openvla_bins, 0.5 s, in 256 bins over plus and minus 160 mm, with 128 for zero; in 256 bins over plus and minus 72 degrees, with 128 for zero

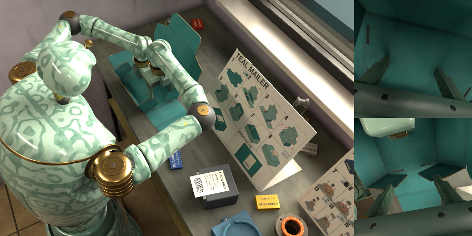R -62 -102 1359, 0 60 80, 85 -42 32, 78. L -136 -150 1495, 1 60 80, 52 68 -51, 87. Base. Camera 1116, 0 -60 -80

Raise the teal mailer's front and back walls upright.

128 133 134 128 128 128 106 128 128 128 128 128 128 209 128 128 128
